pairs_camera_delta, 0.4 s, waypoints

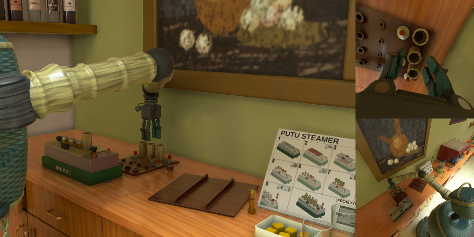R -125 82 1837, -1 98 19, 68 -13 73, 53. Base. Camera 536, 1 -98 -19

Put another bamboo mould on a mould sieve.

position x=-1 y=+46 z=+7 rotation rx=+0.1 ry=+0.0 rz=-0.1 | base forward=+0 left=+0 turn_left=+0.0
